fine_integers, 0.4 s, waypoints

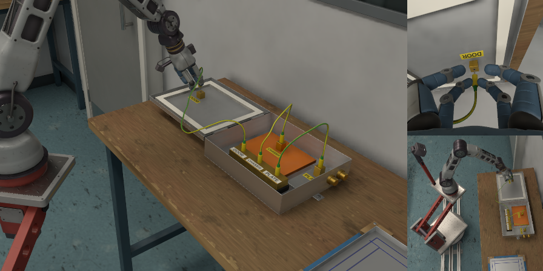R 716 -430 109, 26 -34 -90, 82 58 2, 30, tips 18 -23 130, 18 23 131, -18 11 147, -18 -12 147. Base. Camera -618 -659 758, 84 12 -54, 15 -99 2
71632,-43013,10941,12634,24218,-2581,2976,1842,-2253,13032,1842,2324,13080,-1842,1084,14656,-1842,-1193,14694,0,0,0

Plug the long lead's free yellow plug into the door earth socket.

71435,-43044,10541,12643,24164,-2497,3011,1842,-2288,13063,1842,2318,13069,-1842,-799,13829,-1842,830,13782,-3,-2,-6
